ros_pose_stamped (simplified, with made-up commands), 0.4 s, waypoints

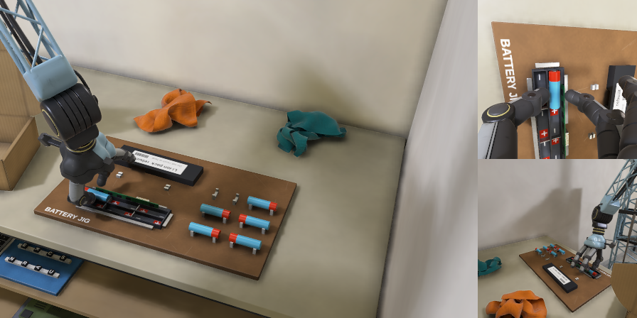R 552 -22 52, 33 10 -94, 93 -20 30, 23, tips 0 -24 176, 30 101 173, 0 22 178, -30 103 172. Camera -275 -498 839, 78 14 -61, 21 -98 4
pose: {position: {x: 0.5520, y: -0.0224, z: 0.0523}, orientation: {x: 0.756, y: 0.631, z: 0.160, w: 0.067}}
gripper: {position: 0.0232}
thumb: {thumb_x: 0.0000, thumb_y: -0.0243, thumb_z: 0.1757}
index: {index_x: 0.0303, index_y: 0.1012, index_z: 0.1728}
middle: {middle_x: 0.0000, middle_y: 0.0222, middle_z: 0.1781}
ring: {ring_x: -0.0303, ring_y: 0.1034, ring_z: 0.1721}

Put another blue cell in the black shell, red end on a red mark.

pose: {position: {x: 0.5490, y: -0.0372, z: 0.0859}, orientation: {x: 0.756, y: 0.632, z: 0.154, w: 0.072}}
gripper: {position: 0.0271}
thumb: {thumb_x: 0.0000, thumb_y: -0.0263, thumb_z: 0.1757}
index: {index_x: 0.0303, index_y: 0.1231, index_z: 0.1582}
middle: {middle_x: 0.0000, middle_y: 0.0242, middle_z: 0.1781}
ring: {ring_x: -0.0303, ring_y: 0.1235, ring_z: 0.1574}
